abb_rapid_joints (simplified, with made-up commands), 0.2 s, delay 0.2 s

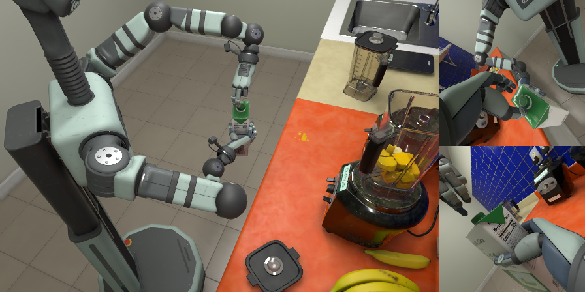R joints 75 31 44 110 -73 33 -34, 507 -10 165, 37 93 7, 93 -37 -2, 58, tips 11 6 106, 16 79 107, 3 74 106, -11 76 102. L joints 122 3 46 59 21 -82 -121, 511 4 276, -2 1 -100, 65 76 -1, 43, tips 12 -12 105, 20 -68 105, 5 -68 105, -8 -34 56. Torso joints 806. Camera 173 -771 955, 21 65 -73, 93 -37 -6
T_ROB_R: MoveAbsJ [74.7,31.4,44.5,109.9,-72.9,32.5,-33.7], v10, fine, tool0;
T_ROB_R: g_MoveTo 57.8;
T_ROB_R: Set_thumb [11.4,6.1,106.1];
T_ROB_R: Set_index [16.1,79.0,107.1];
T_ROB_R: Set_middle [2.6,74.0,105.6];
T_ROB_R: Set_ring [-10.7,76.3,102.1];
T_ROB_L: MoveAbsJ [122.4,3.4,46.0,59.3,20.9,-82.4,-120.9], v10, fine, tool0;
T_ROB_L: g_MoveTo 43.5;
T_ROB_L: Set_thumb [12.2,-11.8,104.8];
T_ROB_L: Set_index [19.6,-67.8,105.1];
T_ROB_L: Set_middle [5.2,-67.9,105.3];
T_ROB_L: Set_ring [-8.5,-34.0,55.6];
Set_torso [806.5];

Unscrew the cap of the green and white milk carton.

T_ROB_R: MoveAbsJ [74.7,31.4,44.5,110.1,-73.0,32.5,-33.8], v20, fine, tool0;
T_ROB_R: g_MoveTo 42.6;
T_ROB_R: Set_thumb [16.0,23.5,105.9];
T_ROB_R: Set_index [16.1,74.9,108.1];
T_ROB_R: Set_middle [4.1,65.9,105.1];
T_ROB_R: Set_ring [-10.7,76.1,102.1];
T_ROB_L: MoveAbsJ [120.2,3.0,45.7,59.8,20.0,-80.0,-121.1], v80, fine, tool0;
T_ROB_L: g_MoveTo 43.8;
T_ROB_L: Set_thumb [12.3,-11.4,104.8];
T_ROB_L: Set_index [19.6,-68.0,105.4];
T_ROB_L: Set_middle [5.1,-68.0,105.3];
T_ROB_L: Set_ring [-8.5,-34.0,55.7];
